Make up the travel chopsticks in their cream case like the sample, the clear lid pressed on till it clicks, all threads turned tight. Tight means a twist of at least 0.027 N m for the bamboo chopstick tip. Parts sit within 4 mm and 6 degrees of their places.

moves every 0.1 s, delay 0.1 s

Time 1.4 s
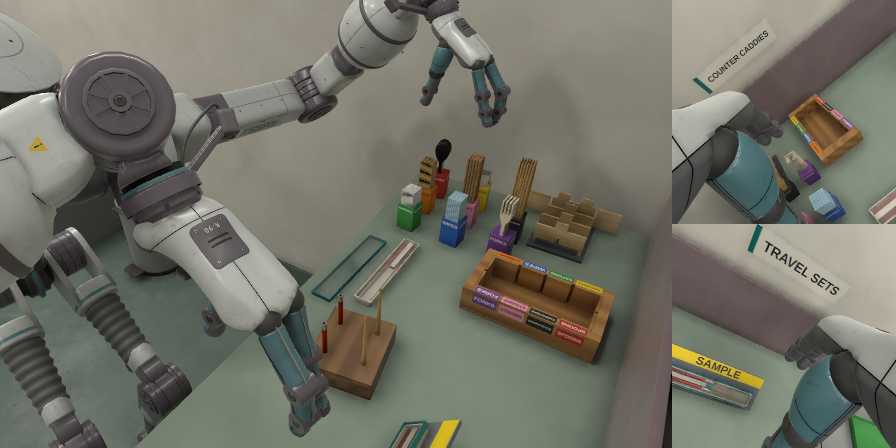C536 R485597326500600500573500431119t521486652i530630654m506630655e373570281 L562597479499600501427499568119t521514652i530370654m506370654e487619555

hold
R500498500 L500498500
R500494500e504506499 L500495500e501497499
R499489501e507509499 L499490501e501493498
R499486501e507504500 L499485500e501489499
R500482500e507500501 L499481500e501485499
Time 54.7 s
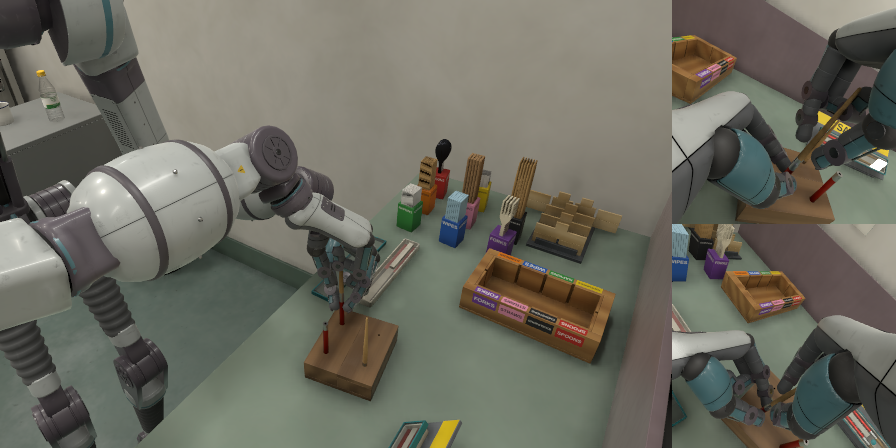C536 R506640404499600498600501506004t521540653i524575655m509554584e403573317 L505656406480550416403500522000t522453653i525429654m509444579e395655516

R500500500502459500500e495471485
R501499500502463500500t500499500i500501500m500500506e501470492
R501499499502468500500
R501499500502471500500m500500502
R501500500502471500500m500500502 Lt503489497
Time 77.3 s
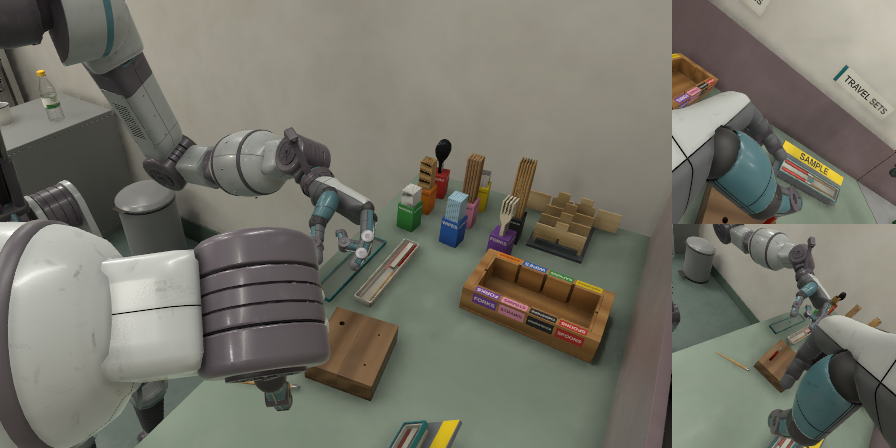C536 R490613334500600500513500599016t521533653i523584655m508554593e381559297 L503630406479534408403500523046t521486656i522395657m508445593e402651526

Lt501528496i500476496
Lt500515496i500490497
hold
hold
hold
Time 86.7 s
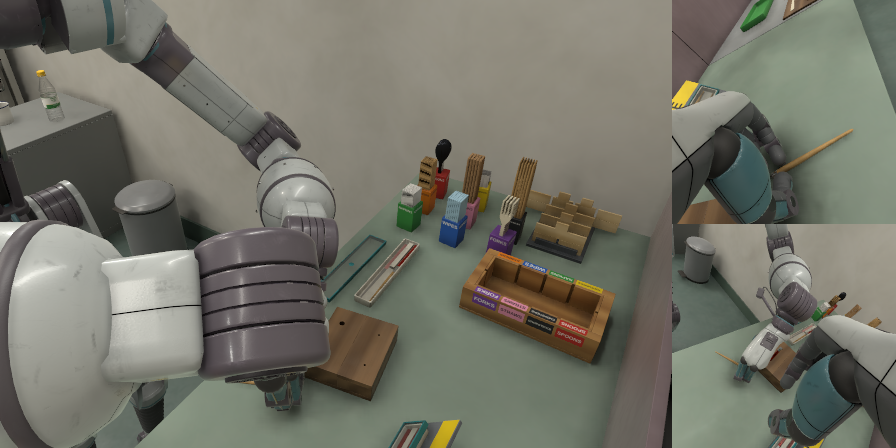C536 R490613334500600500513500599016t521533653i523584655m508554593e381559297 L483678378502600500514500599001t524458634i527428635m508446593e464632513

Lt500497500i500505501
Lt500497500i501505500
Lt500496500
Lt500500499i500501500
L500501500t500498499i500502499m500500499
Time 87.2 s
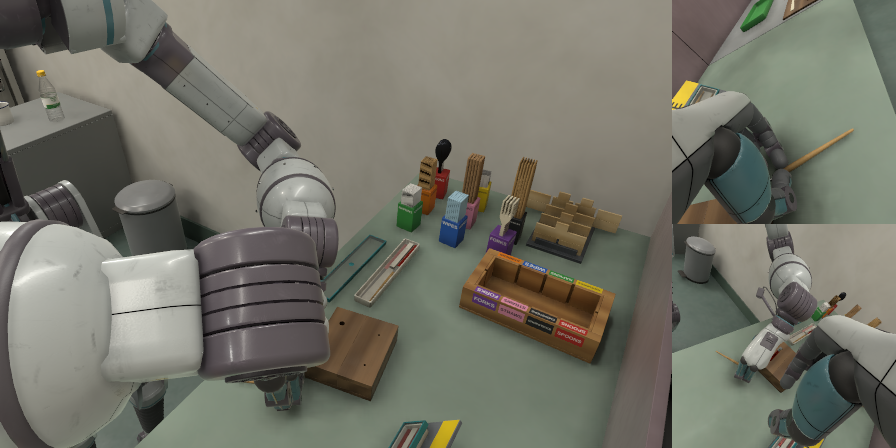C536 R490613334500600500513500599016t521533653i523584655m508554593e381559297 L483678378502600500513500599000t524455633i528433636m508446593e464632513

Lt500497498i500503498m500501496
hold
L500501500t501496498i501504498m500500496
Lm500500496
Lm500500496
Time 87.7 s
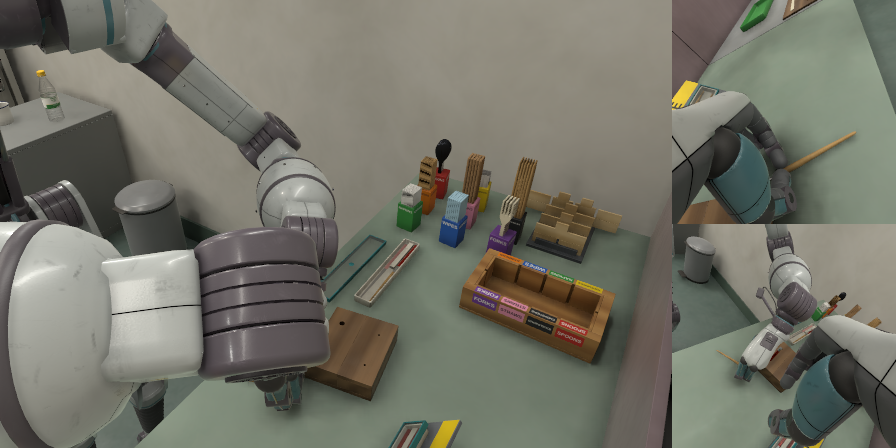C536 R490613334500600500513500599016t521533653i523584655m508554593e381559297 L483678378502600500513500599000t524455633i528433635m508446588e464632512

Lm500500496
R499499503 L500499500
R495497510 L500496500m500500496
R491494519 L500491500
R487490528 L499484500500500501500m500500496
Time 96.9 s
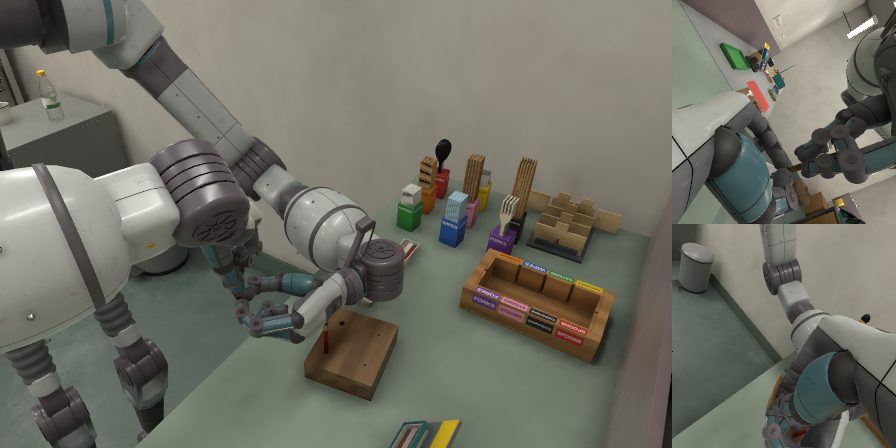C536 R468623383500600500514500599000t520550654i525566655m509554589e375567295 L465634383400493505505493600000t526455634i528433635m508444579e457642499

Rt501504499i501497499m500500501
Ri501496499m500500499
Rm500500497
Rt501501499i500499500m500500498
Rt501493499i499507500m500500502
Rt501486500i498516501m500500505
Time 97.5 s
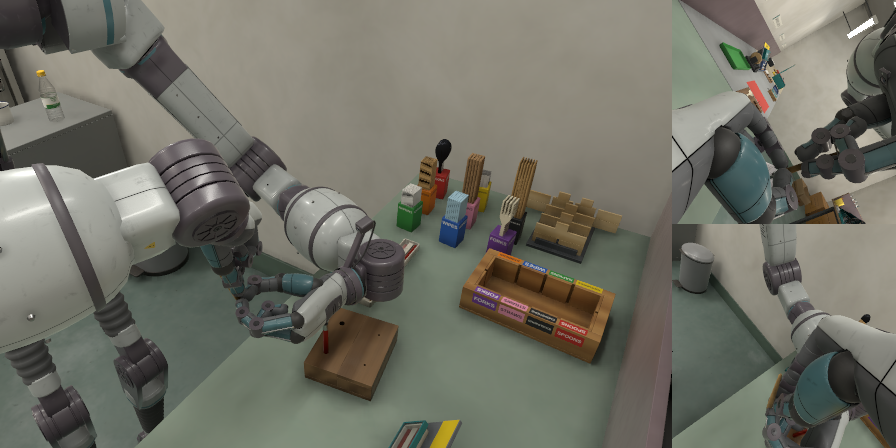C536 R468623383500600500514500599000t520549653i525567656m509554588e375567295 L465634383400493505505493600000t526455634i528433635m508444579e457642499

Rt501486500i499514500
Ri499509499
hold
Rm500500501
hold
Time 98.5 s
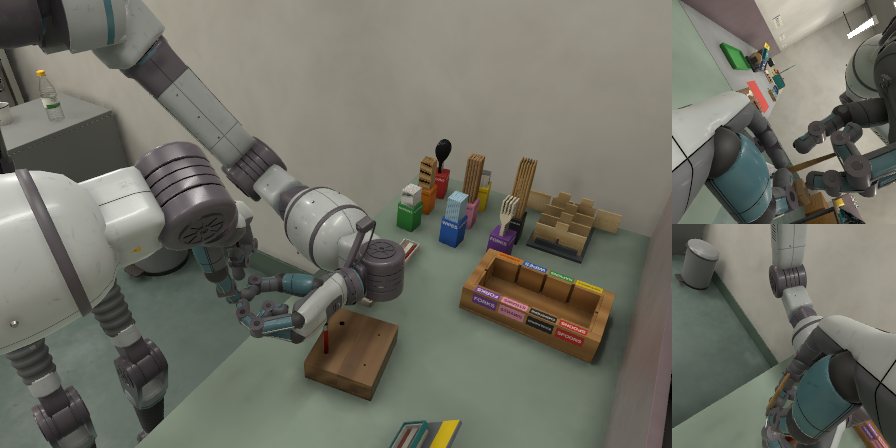C536 R466623383513599502505498600012t521535653i523581655m509554593e370570294 L466634383400493504505493600000t526455634i528433635m508444579e457642499

R492501498502490484500
R493501498500488487500
R495502500498486491500
R499500501496484495500
R500501501495483498500
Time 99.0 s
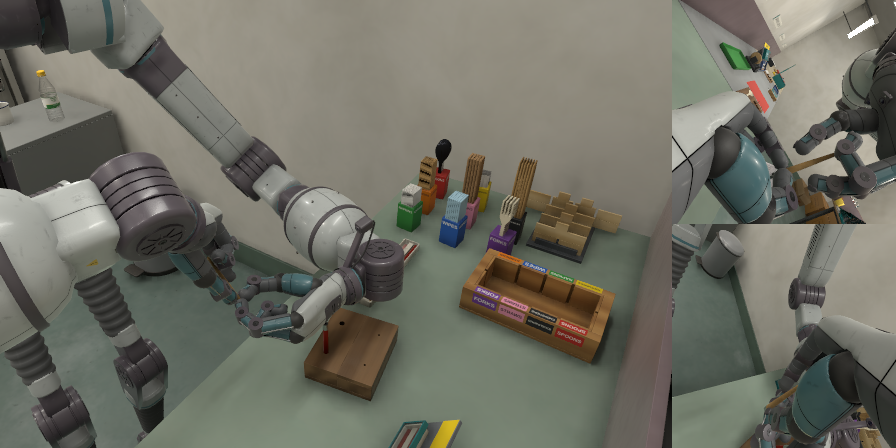C536 R464623383532594507480500598011t521536653i523581655m509554593e364573292 L465634383400493504505493600000t526455634i528433635m508444579e457642499

R500501501494482499500e518491505
R500500501494482499500
R500499500493482499500
R499501501493482499500
R500500501493482499500
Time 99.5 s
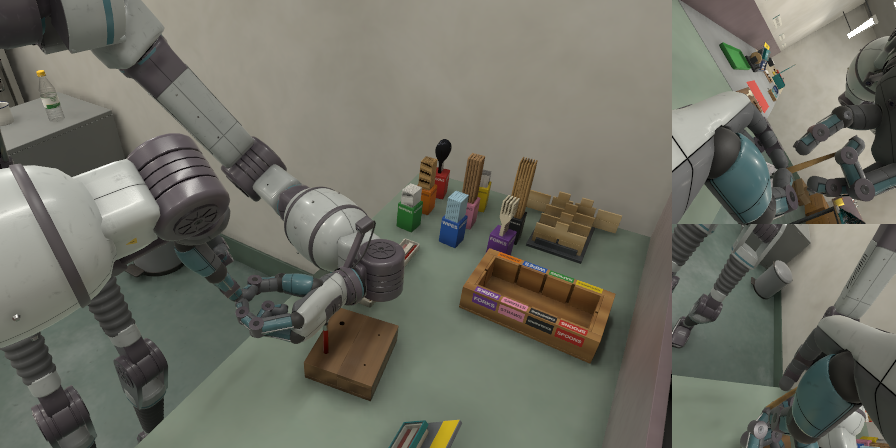C536 R464624383533594507448512585011t521536653i523581655m509554593e374569295 L465634383400493505505493600000t526455634i528433635m508444579e456642499

R500500501493482499500
R499500501493482499500e519488507
R499500501494482499500
R500500501494482499500
R500501501493482499500
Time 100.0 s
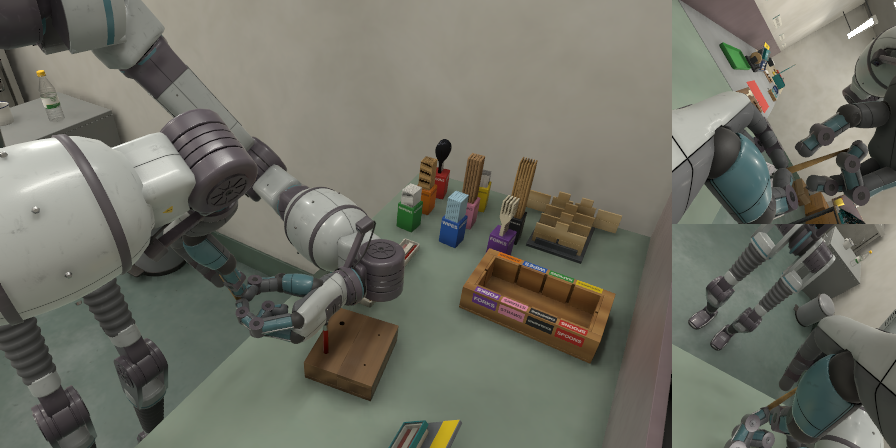C536 R463624383532594508423522560011t521536653i523581655m509554593e383565299 L465634383400493505505493600000t526455634i528433635m508444579e457642499

R500500500493483499500e516487508
R499500500493482499500
R499500500493482499500
R499500501493482499500
R500500500494483499500
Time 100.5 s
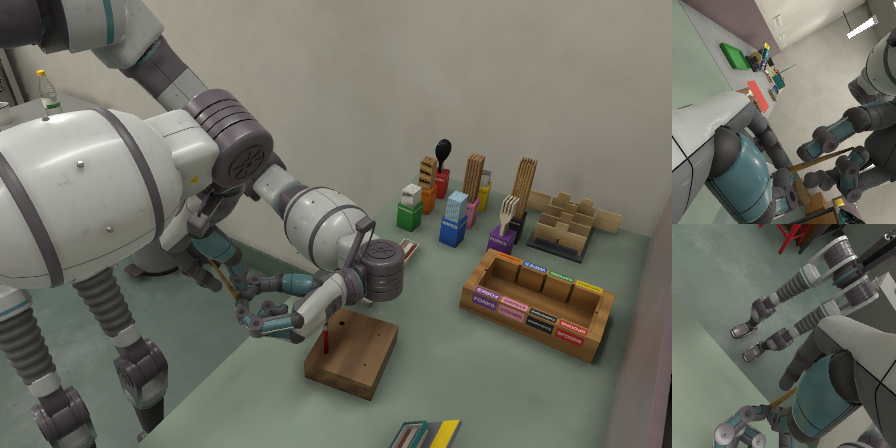C536 R463624383532594507408529527011t521536653i523581655m509554593e391559303 L465634383400493505505493600000t526455634i528433635m508444579e456642499

R499501501495485499500e511489506
R500500500495489499500
R500499500496492499500
R499500501498495500500
hold
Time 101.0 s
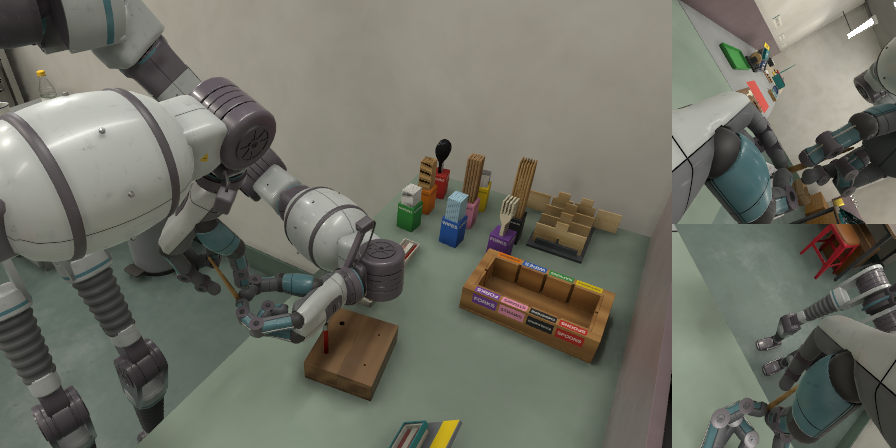C536 R463624384532594507405532507011t521536653i523581655m509554593e395555305 L465634383400493505505493600000t526455634i528433635m508444579e457642499

hold
R502501498
R503503497 Lt498496497
R503504497t500503499i500497499m500500499
R502505498t500500501i499500500m500501500
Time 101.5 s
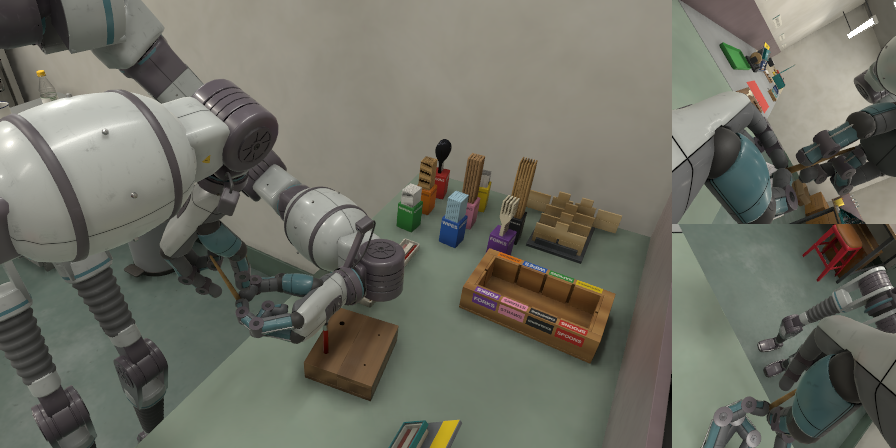C536 R464625383532595507405532506010t521536653i523580655m509554593e395556305 L465634383400493505505493600000t524455633i528433636m508444579e457642499

Rt501500500
Rt500504499i500497499m500500498
Rt500501500i500501500m500499500
Rt499503501i500497501
Rt500502501i500499501m500500501
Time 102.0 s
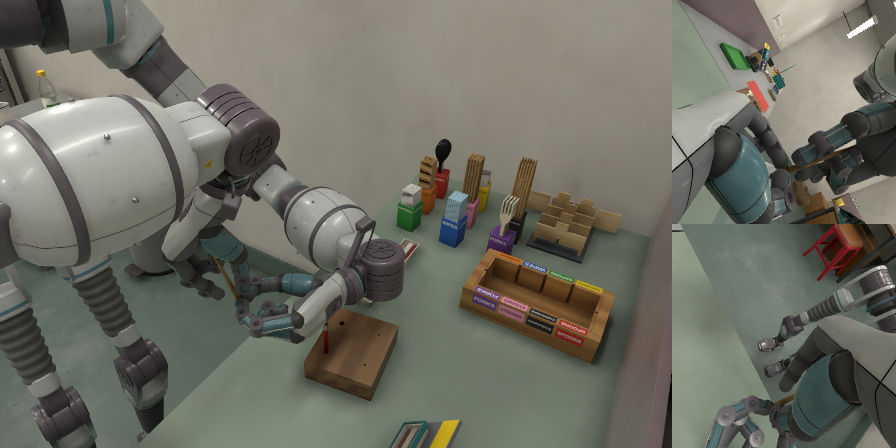C536 R464625383532594507405532507008t521538653i523580655m509554593e395556305 L465634383400493505505493600000t524455633i528433636m508444579e457642499

Rt500504500i501496500
Rt500506500i501494500
hold
Rt500499500i500495500
Ri501494500
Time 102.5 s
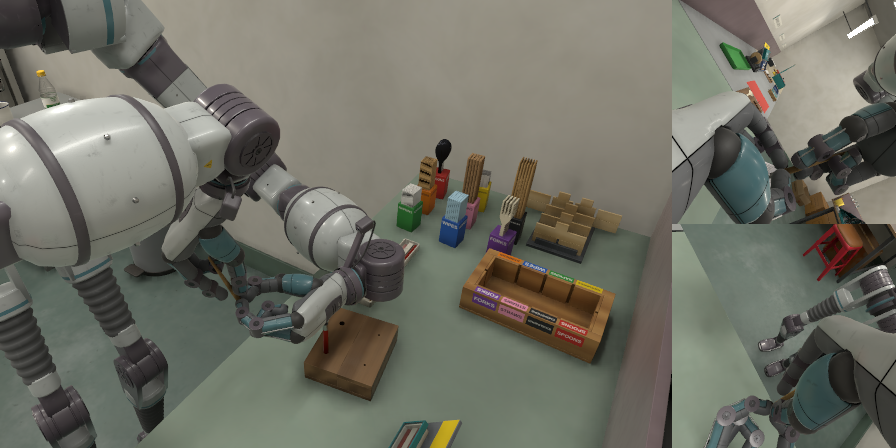C536 R464625383532594507405532507000t521544654i524573655m509554593e395556305 L465634383400493505505493600000t524455633i528433636m508444579e457642499

Ri501494500
Rt500499500i501494500
Rt500505499i500497499
Rt501509498i501493497m500500497 Lt501496499
Rt501513496i502490495m500499496
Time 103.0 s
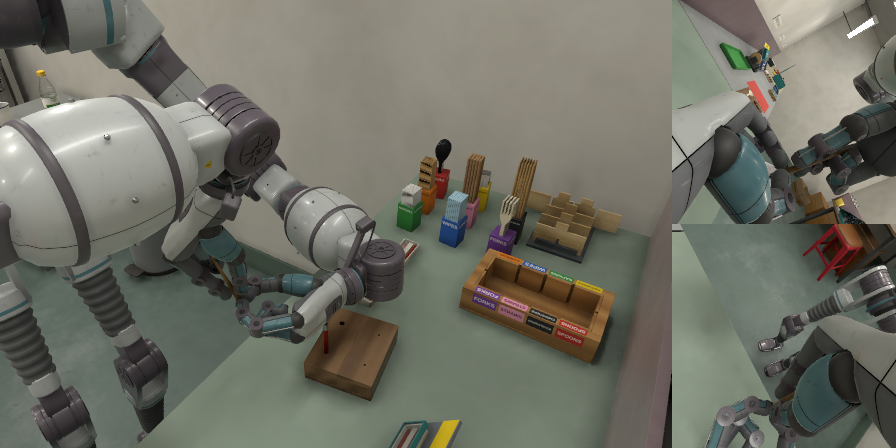C536 R464626383532595507405532507000t521542653i525565655m509554592e395556305 L465634383400493504505493600000t524455633i528433636m508444579e457642499

Rt501514496
Rt502516496i502489496m500500496
Rt502514497i502487496m500500496
Rm500500496
Rm500500496
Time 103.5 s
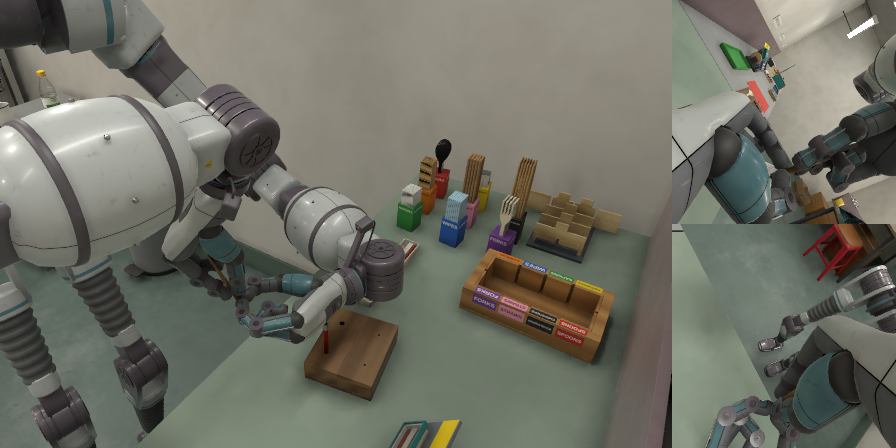C536 R464625382532595506405532507000t521545653i526566655m509554586e395556305 L465634383400493504505493600000t524455633i528433635m508444579e456642499

Rt502511497i501489496m500500496
Rt502509498i501491497m500500496
Rm500500496
Rt501507498i500493498m500500498
Rt500503499i500497499m500500501
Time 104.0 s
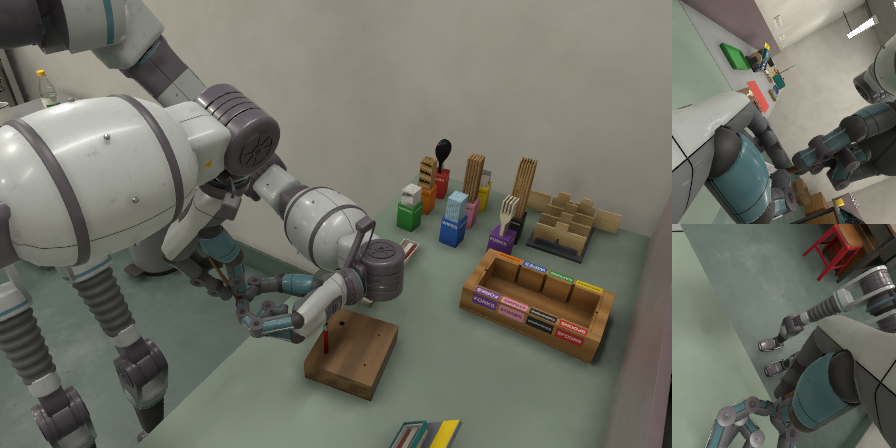C536 R464625382532595506405532507000t521545654i526566656m509554580e395556305 L465634383400493504505493600000t524455633i528434635m508444579e456642499

Rt500499500i500500499m500500502
Ri501500500m500500502
Rt500499500i500501500
hold
Rt500497499i500503499
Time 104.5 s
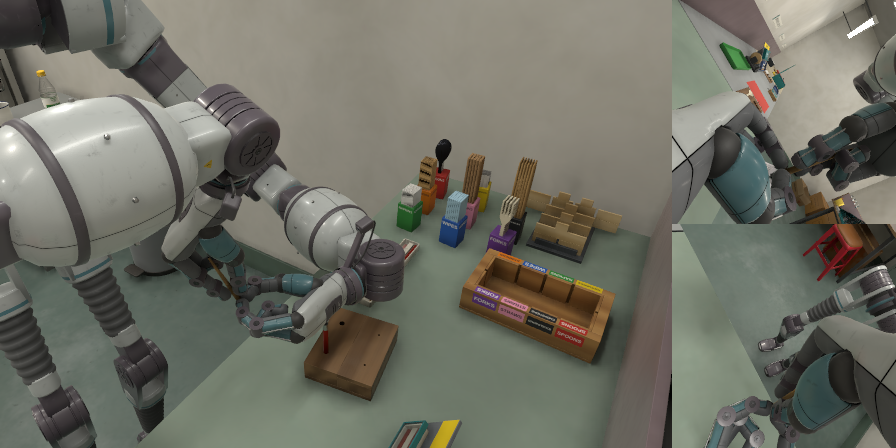C536 R464625382532595507405532507000t521543654i525568656m509554582e395556305 L465634383400493504505493600000t524455633i528433635m508444579e457642499

Rt500493499i499510499m500500503
Ri498510499m500500507
Rt500497500i498506500m500500508
Rt500501500m500500506
Rt501503500
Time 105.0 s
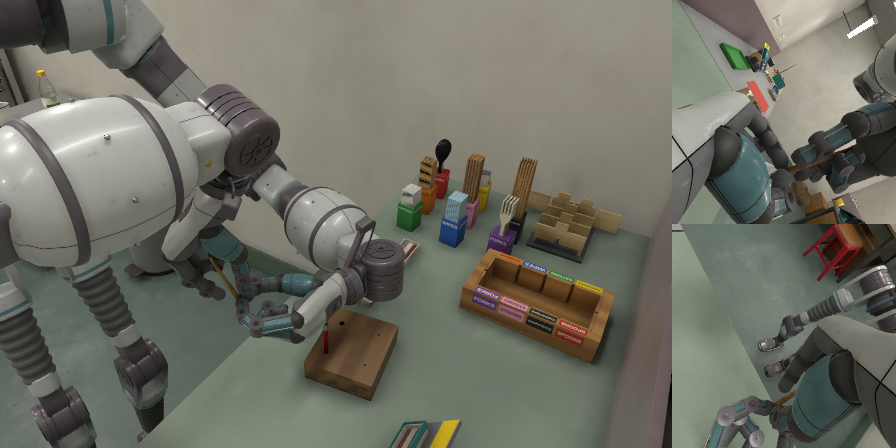C536 R464626383532595507405532507008t521537653i523577655m509554590e395556305 L465634383400493505505493600000t524455633i528433635m508444579e457642499

Ri500499500m500501502 Lt501496497i500504498
R500500501m500501502
R500500502i500499500
Rt500504500i501496500
Ri501495500
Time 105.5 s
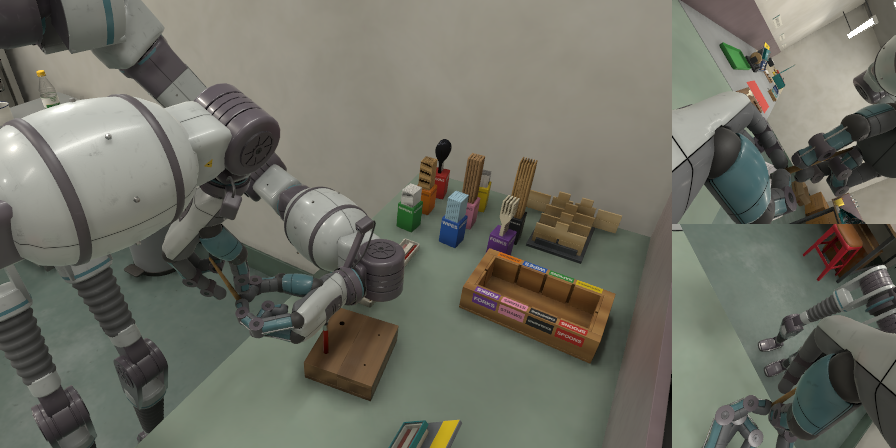C536 R464626383532595507405532507004t522541653i524576655m509555593e395556306 L465634383400493505505493600000t524455633i528433636m508444579e457642499

hold
Rt500503500i500495500
Rt500503500i500496500
Rt500503500i501495500
Rt500499500i500498500
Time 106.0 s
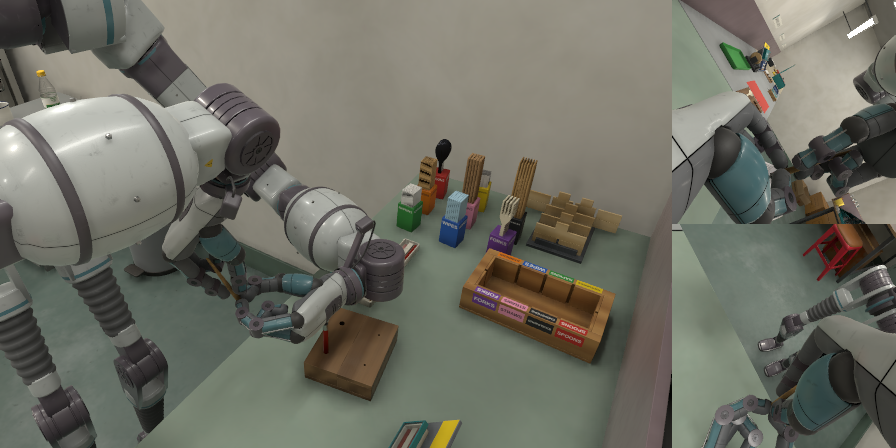C536 R464625383532595507405532507000t522544653i524569655m509555593e395556306 L465634383400493505505493600000t524455633i528433636m508444579e457642499

Rt500504498i501495498m500500499
Rt501509497i501492496m500499496
Rt501512496i502490496
Rt501511497m500500496
Rm500500496
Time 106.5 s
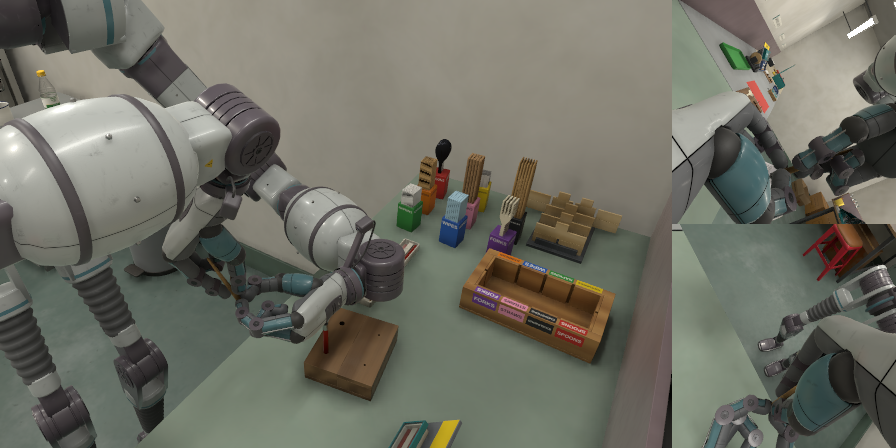C536 R464626383532595507405532507000t522546652i525568654m509554589e395556306 L465634383400493505505493600000t524455633i528433636m508444579e457642499

Rm500500496
Rm500500496
Rm500500496
Lt502496499
Rm500500496
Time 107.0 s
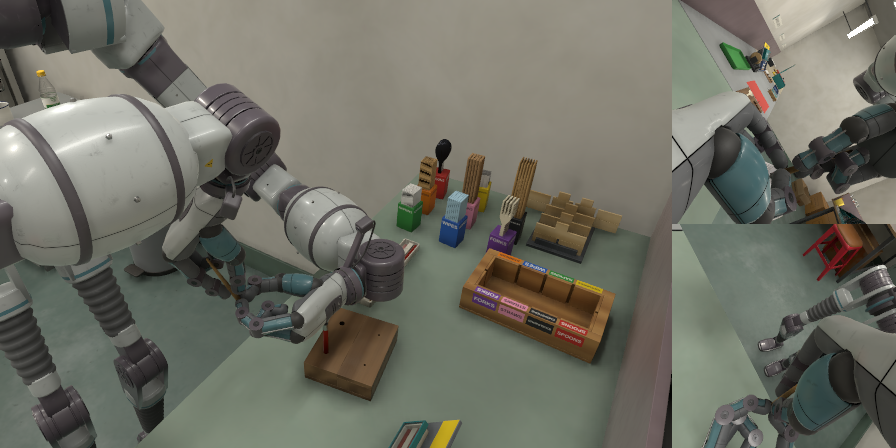C536 R464626383532595507405532507000t522546652i525568655m509554583e395556306 L465634383400493505505493600000t524455633i528433636m508444579e457642499

hold
Lt501497499i501503499
Rm500502498 Lt499499499i500501499
Lt499500500i500499500
Lt499501500
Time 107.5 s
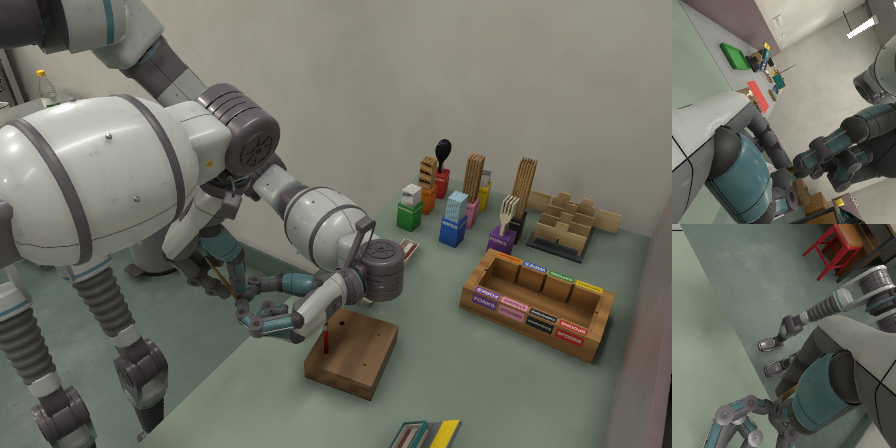C536 R464626383532595507405532507000t522546652i525568655m509556579e395556306 L465634383400493505505493600000t525455633i527433636m508444579e457642499

Lt500502500i500499500
Li500498500
Lt500504500i500497500
Lt500507500i499491500m500501506
Lt500508500i499490499m500500507
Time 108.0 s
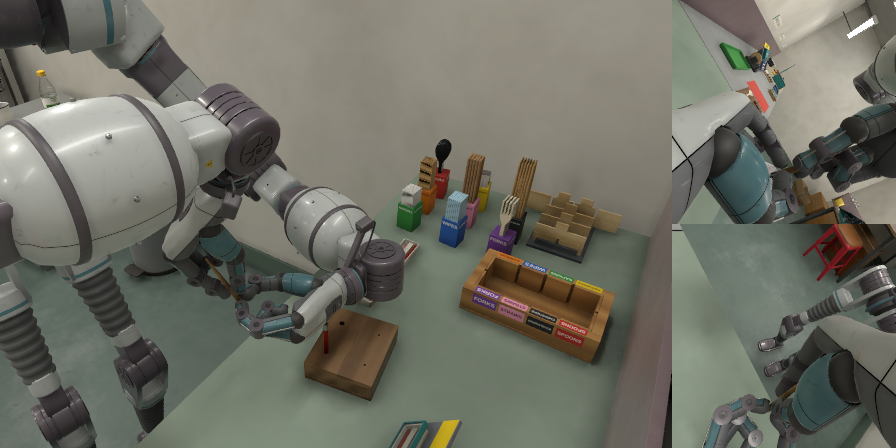C536 R464626383532595507405532507000t522546652i525568655m509556578e395556306 L465634383400493505505493600003t525459633i527429636m508444580e457642499

Lt500505500m500500507
Lt499501500m500500507
Lm500501506
Lt500499500m500501505
hold
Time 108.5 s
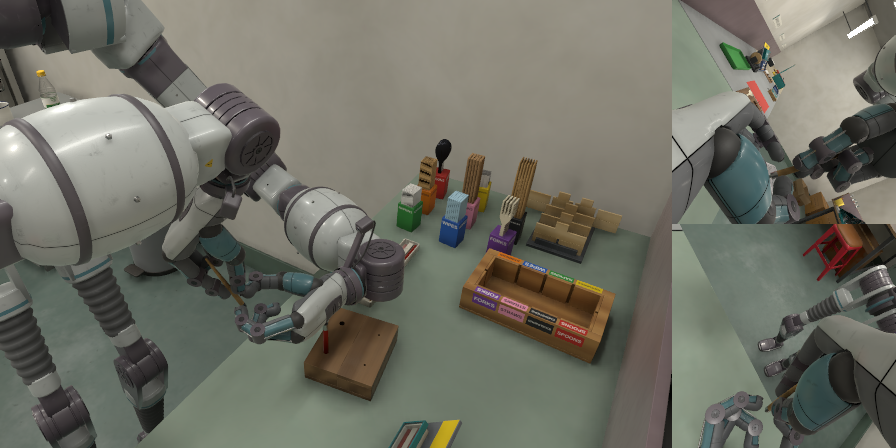C536 R464626383532595507405532507000t522546652i525568655m509556578e395556306 L465634383400493505505493600010t524463633i527421635m508446592e457642499

Rt502509497
L501500500
L502500500
L508500500
L516501499
R501500500 L524502499
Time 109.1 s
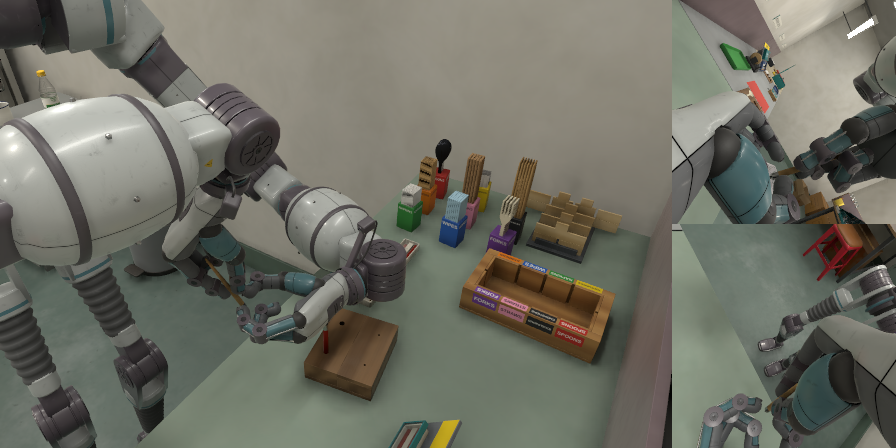C536 R464625383532594507405532507000t522546652i525568655m509556578e395556306 L468634383400493505505493600010t524463633i527421635m508446592e458641498

L527502499
L522502499
L515501499
L507500500
hold
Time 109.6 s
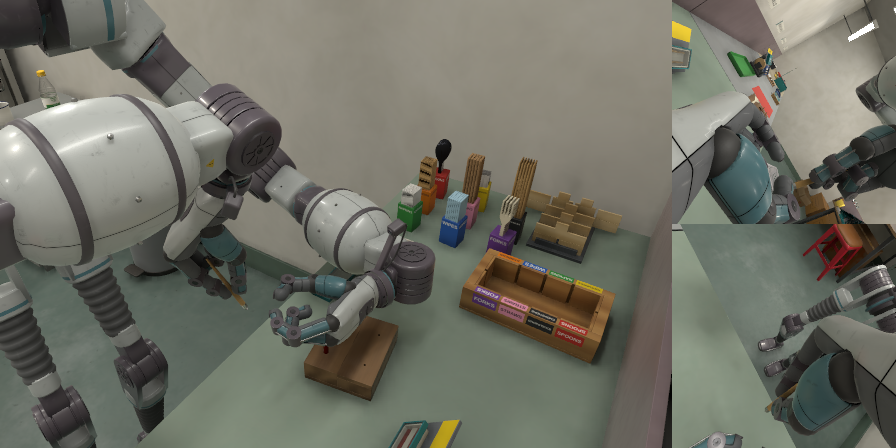C536 R464626383532595507405532507000t522546652i525568655m509556578e395556306 L479635383400492504505493600010t524463633i527421635m508446592e463638493

L500500500
hold
Li500500501
Lt500503505i498495507
Lt500516516i496479517
Lt501536520i495462518
